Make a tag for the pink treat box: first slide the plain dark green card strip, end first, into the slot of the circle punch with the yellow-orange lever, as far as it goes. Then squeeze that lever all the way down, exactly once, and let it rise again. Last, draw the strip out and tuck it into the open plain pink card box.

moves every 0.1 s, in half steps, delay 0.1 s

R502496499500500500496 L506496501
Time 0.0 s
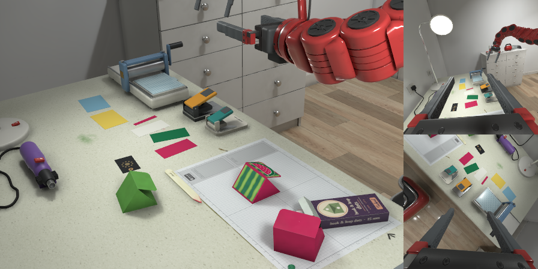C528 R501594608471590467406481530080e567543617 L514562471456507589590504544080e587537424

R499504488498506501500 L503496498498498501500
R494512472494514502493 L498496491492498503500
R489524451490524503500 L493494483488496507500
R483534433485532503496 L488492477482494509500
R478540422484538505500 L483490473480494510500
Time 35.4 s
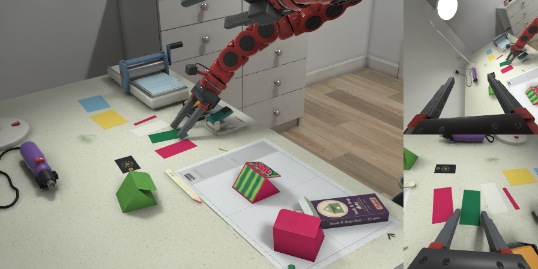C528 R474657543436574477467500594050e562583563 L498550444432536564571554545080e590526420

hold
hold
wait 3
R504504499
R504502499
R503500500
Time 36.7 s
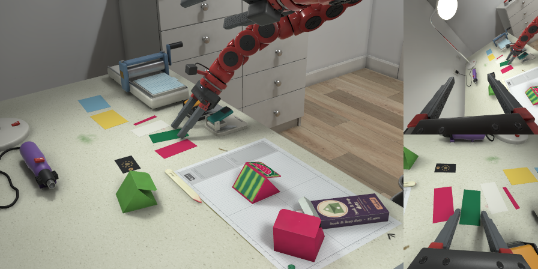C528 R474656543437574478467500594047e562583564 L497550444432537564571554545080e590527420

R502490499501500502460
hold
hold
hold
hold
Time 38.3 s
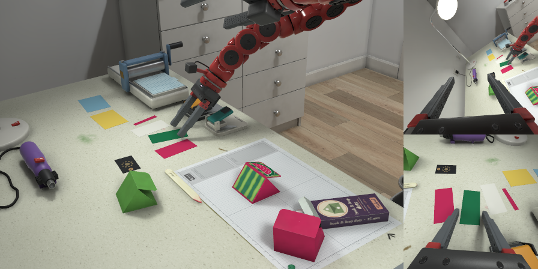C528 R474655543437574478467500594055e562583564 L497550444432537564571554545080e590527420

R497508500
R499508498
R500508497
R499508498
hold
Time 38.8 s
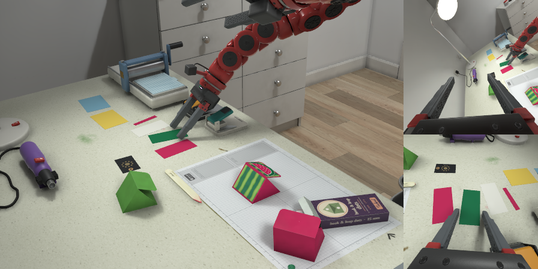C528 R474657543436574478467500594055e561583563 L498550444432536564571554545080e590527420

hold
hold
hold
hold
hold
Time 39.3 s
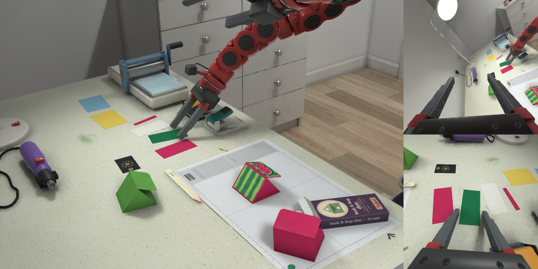C528 R474657543436574477467500594055e561583562 L498550444432536564571554545080e590527420

R500512497
R499516498
hold
R499516498500500497500
hold
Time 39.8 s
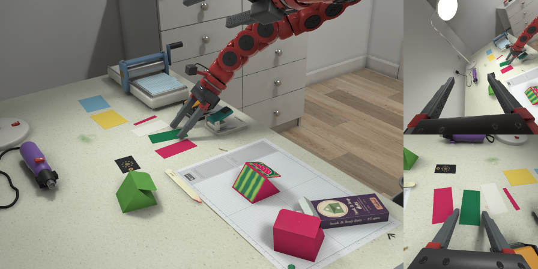C528 R474657543436574477467500594055e561583562 L498550444432536564571554545080e590526420

R500516497
hold
hold
R500516497
R500510500
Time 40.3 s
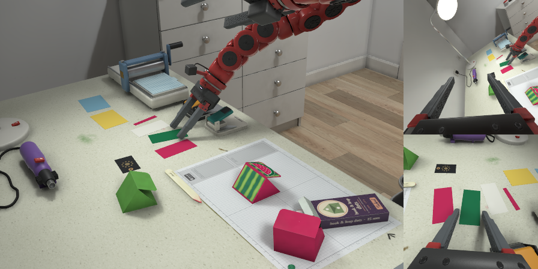C528 R474657543436574477466500594054e561583563 L498550444432536564571554545080e589526420

R499496498
R498484497
R489472495 L502496503
R485466493500500500471
R484470492
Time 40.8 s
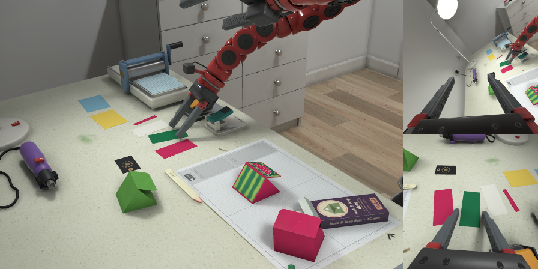C528 R473655543437575478467500594055e561582563 L497551444432537564571554545080e590527420

R485482493
hold
hold
hold
hold
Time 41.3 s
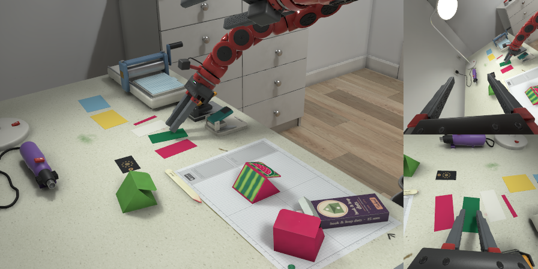C528 R470652542437575478466500594026e559580562 L497550444432537564571554545080e590527420

hold
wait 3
R501496502
Re500508503 L503496500e496500498
Re502514506 Le498502497
Re504520509 L504496502e496508495
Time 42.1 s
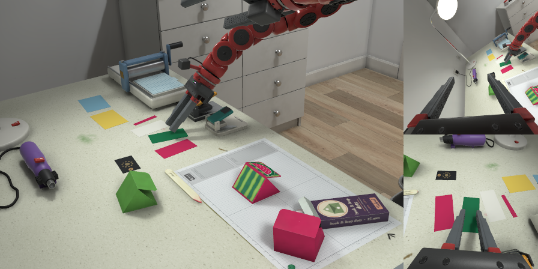C528 R470652542437575478466500594026e559580562 L498550444432537564571554545080e590527420

R503496500e504520512 Le498508494
Re503522515 Le496510495
R502496499498500501500e503524518 L502496503e496512495
Re503528520 Le495514494
Re503532520 Le497516492
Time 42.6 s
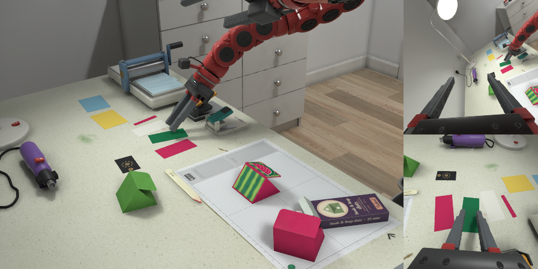C528 R470652542437575478466500594026e560584566 L498550444432537564571554545080e590530420

Re500532520 Le497516492
Re500532520 Le497514492
Re497530520 Le497512492
Re497532517 Le497512492
Re496530518 Le497512492
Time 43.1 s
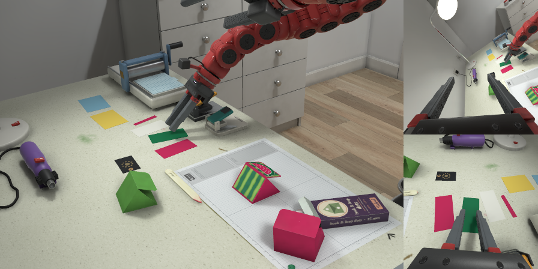C528 R470652541437574478467500594026e561591570 L497550444432537564571554545080e590533419

Re495532516 Le498512494
Re493530515 Le497510492
Re492530513 Le496508495
Re493528510 Le496506495
Re493526508 Le498506497
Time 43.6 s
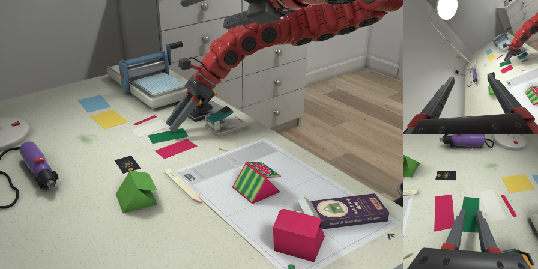C528 R470652542437574478467500594026e560597574 L498550444432537564571554545080e590536417

Re493522508 Le498504497
R501500502e492518506 L503498500e498504497
Re494516505 Le498502497
L504500502
Re494510499 Le497502500
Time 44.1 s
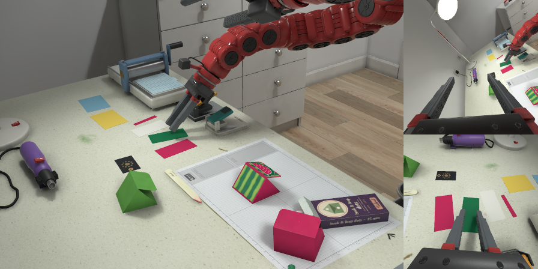C528 R470652542437574478467500594026e560601577 L497550444432537564571554545080e589537417

hold
L503500500
hold
hold
R503502500
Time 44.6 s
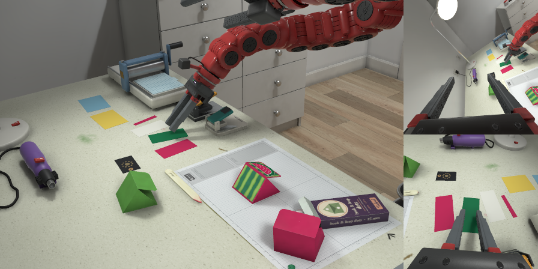C528 R470652542437574477466500594026e559602577 L497550444432537564571554545080e589538417

R500512500
R497522500
R496528498
R498524497
R499516498
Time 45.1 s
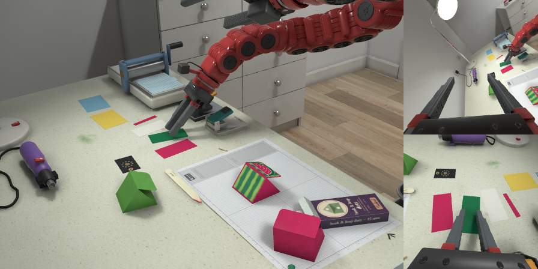C528 R469656541437575477466500594026e559603576 L497550444432537564571554545080e589538417

R499506498
R485506493
R472504486
R459504478
R457506475
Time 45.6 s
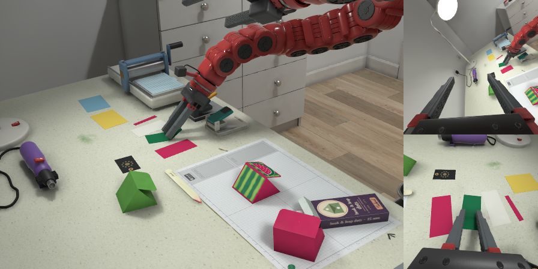C528 R467656540437574477466500594026e557604573 L498550444432536564571554545080e589538417

R453504473
R453506473
R454504471
R454506471
R454506471
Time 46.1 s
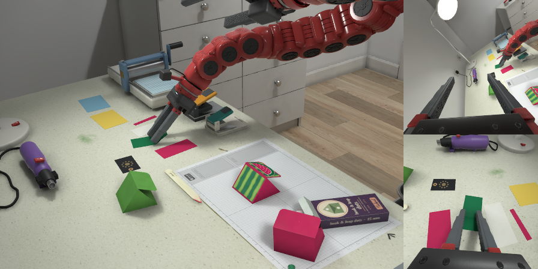C528 R457656534437574477466500594026e550602563 L498550444432536564571554545080e589538417

R454506471
R455506473
R458506474
R473506480
R498498501500500500500
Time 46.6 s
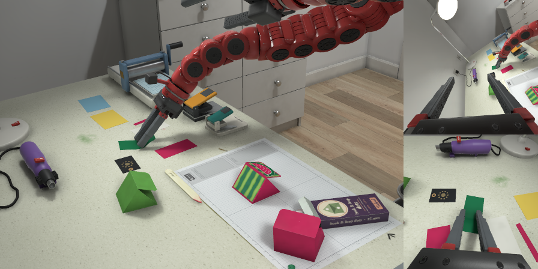C528 R450656530437574477466500594026e542598553 L498550443432536564571554545080e589538417

hold
hold
hold
hold
hold
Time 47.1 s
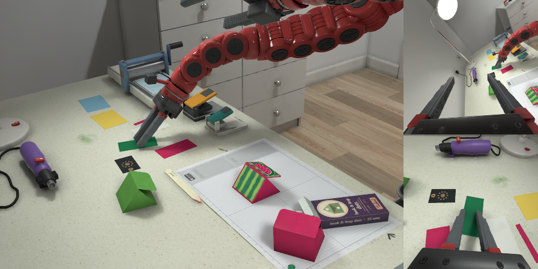C528 R449656530437574477466500594026e542598553 L497550444432537564571554545080e589538417

R503484500498500504503
R506470501497502510514
R511464502495506521500
R520470503492508530518
R523476501488510538500
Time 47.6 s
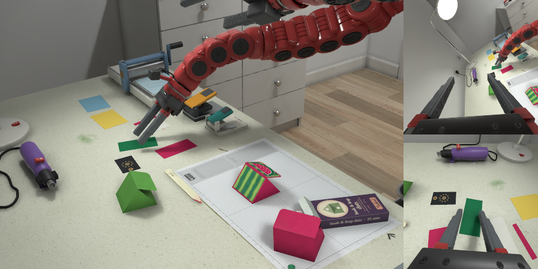C528 R450653530432570478468499595046e545599555 L497550444432537564571554545080e589538417

R526480501486510542505
R524482495487508539500
R520484497489506533500
R514488495492502523500
hold
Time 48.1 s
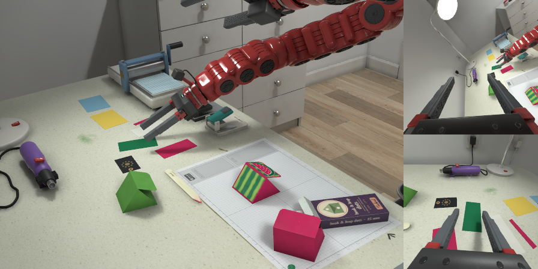C528 R454649531416549478475499597056e557607564 L498550444432537564571554545080e589538417

hold
hold
hold
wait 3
R504498499
hold
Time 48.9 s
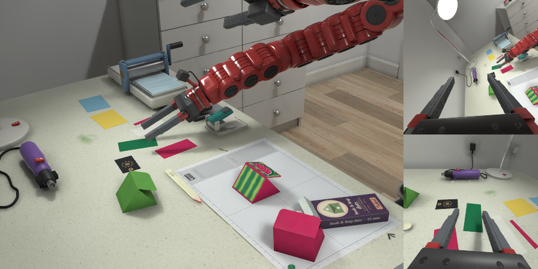C528 R455649530414545477474500597056e559609565 L497550444432537564571554545080e589538417

hold
hold
R500510507
R498522511
R496532515500502500500
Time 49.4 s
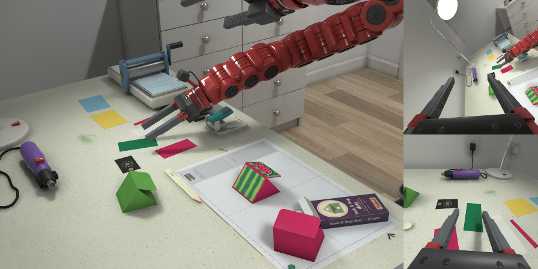C528 R455649530414545477474500597056e559609565 L498550444432537564571554545080e589538417

R496534515
R498530511
R501522504
R502514503
hold
